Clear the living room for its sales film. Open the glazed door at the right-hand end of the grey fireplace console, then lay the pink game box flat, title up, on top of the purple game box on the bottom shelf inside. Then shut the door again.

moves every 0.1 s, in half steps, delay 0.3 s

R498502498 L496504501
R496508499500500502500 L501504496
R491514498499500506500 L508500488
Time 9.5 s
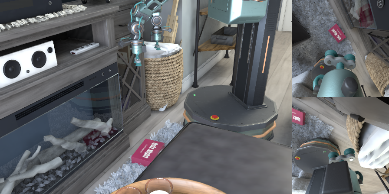C526 R515636709500600499477500597040e504512687 L484622602499600500478500598040e529523573

R483526495496498513500 L522492476
R477538494496498521500 L536486465
R468548490495500529500 L547482457
R463552484494500534500 L551480454
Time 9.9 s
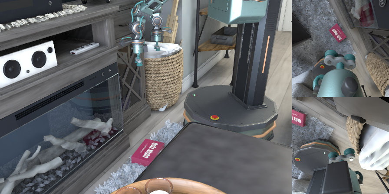C526 R514637709496600499477500597040e504513686 L486622600499600500478500598040e530522571

R462554481495500538500 L552480452
R461552477493502538500 L552480452
R460548473493504538500 L552480452
R460544469493506538500 L552480452
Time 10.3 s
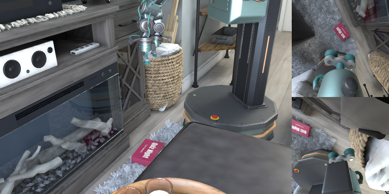C526 R507647706474597495477499597040e502523689 L497617591498600500478500598040e533513559

R461540464493508538500 L552480452
R462536460493510538500 L550480452
R462532456492510536500 L551480454e554452439
R461528454494512536500 L552480452e560456436
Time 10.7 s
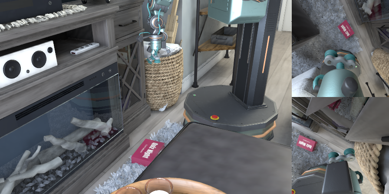C526 R499656701448585492481498598040e501537691 L509612580498600500478500598040e540505547

R463524452494516536500 L552480452
R462518450494518534500 L552480452
R462512450496518533500 L551480454
R460508450498520533500 L549480455
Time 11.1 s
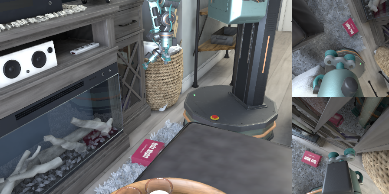C526 R490662692427568494491498600040e502550696 L521606570498600500478500597040e548499535

R458504449499522531500 L540484462
R458500451501522530500 L528490475
R459498453503522528500 L514498487
R458494451503524528500 L503502495
